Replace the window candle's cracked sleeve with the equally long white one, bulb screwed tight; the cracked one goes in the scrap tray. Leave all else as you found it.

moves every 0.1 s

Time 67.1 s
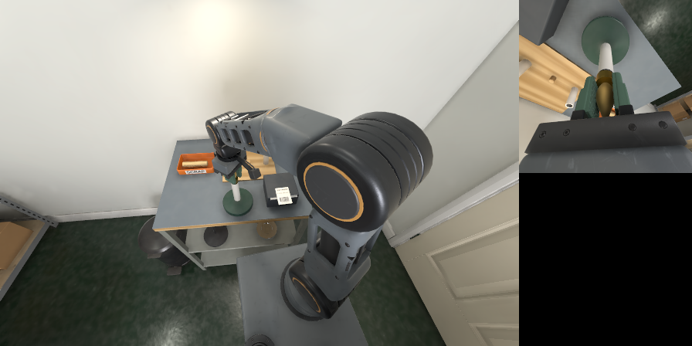C551 R477621343500600500440500420022e523537281

R500500500500554500500
R500500500500555500500
R500500500500554500500
R500500500500555500500
R500500500500555499500
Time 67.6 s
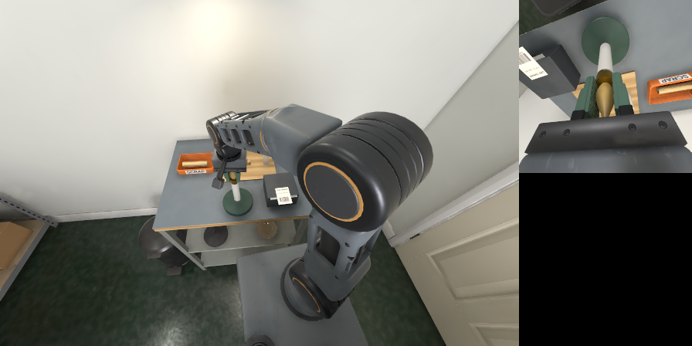C551 R477621343500600500401500513022e523537281

R500500500500555499500
R500500500500554499500
R500500500500554499500
R500500500500555499500
R500500500500555499500
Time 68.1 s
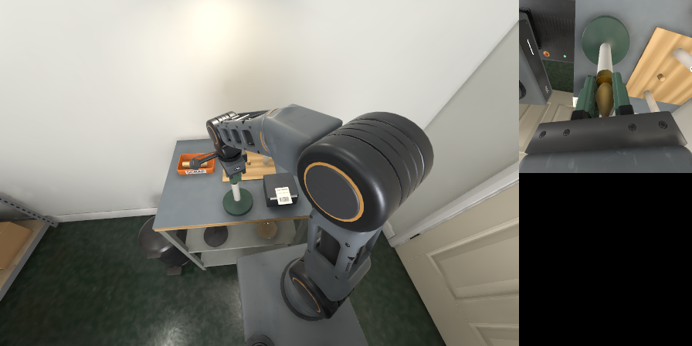C551 R477621343500600500460500592022e523537281

R500500500500555499500
R500500500500555499500
R500500500500555500500
R500500500500555500500
R500500500500543500500
